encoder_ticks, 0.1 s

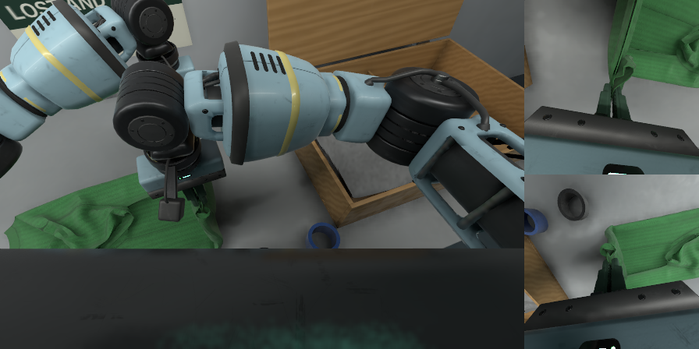R joints 98 -5 -84 96 81 -98 80, 336 113 195, 0 0 -100, -36 93 0, 3. L joints 90 30 -66 84 73 -104 70, 548 185 192, 0 1 -100, -35 94 1, 5. Torso joints 474. Base. Head 0 57. Camera 137 -1 580, 54 0 -84, 0 -100 0
3163,1986,1097,3143,2974,928,2955,3,3077,2386,1298,3005,2880,866,2839,5,474,0,0,2048,2047,2699

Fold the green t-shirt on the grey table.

3163,1985,1097,3142,2975,928,2955,3,3076,2387,1298,3006,2880,867,2839,7,474,-10,30,2048,2048,2699
